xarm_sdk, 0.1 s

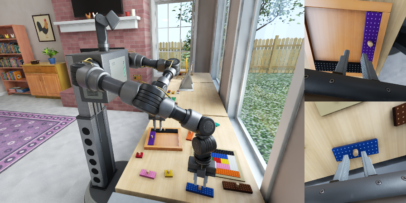R 638 -353 772, 0 0 -100, 100 -9 0, 28. L 370 2 813, 1 0 -100, -100 3 0, 28. Base. Camera 580 -910 1382, -24 90 -37, 97 24 -4
right.set_servo_cartesian([638.0, -353.1, 772.0, -179.9, 0.3, 84.7])
right.set_gripper_position(219)
left.set_servo_cartesian([370.3, 1.5, 812.9, -179.7, 0.0, -91.8])
left.set_gripper_position(219)
base.move(0.0, 0.0, 0.0)

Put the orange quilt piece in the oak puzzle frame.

right.set_servo_cartesian([638.0, -353.2, 771.8, -179.9, 0.3, 84.7])
left.set_servo_cartesian([394.2, 13.7, 819.6, -179.7, 0.0, -82.5])
